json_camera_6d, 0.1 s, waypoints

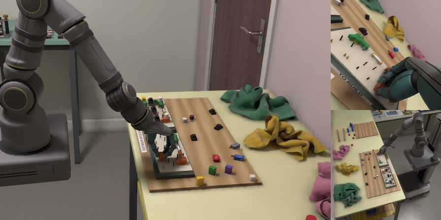R -12 122 1214, 0 90 43, 98 -8 18, 7, tips 11 30 104, 17 49 105, 3 50 105. Base. Camera 676, 4 -90 -43
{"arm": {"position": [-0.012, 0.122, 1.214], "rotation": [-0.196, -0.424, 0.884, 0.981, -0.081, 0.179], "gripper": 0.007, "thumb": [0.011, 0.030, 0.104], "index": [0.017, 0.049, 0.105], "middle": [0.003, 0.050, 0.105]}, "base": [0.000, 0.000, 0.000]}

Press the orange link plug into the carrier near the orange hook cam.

{"arm": {"position": [-0.013, 0.123, 1.215], "rotation": [-0.197, -0.423, 0.884, 0.980, -0.079, 0.181], "gripper": 0.011, "thumb": [0.011, 0.028, 0.104], "index": [0.015, 0.051, 0.105], "middle": [0.003, 0.051, 0.105]}, "base": [0.000, 0.000, 0.000]}
